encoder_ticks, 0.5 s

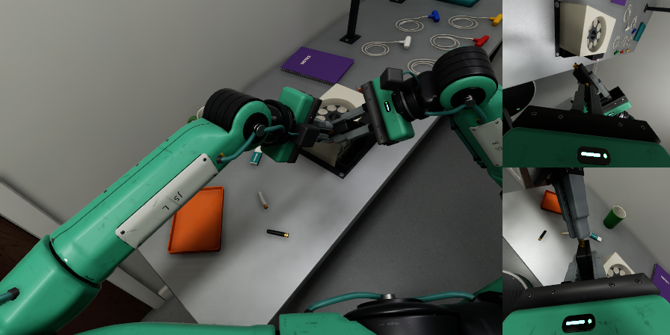R joints 50 -9 -47 110 -136 89 -30, 473 224 190, 22 75 -63, 88 13 46, 21. L joints 4 93 8 136 -68 45 84, 447 261 222, 43 -66 -62, 46 -44 78, 8. Torso joints 477. Camera 65 348 616, 62 9 -78, -1 -99 -13
2618,1951,1509,3297,500,3066,1706,21,2090,3105,2139,3595,1269,2564,3001,8,477

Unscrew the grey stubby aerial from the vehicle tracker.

2620,1951,1510,3297,502,3067,1704,0,2126,3102,2107,3594,1272,2565,3685,0,476
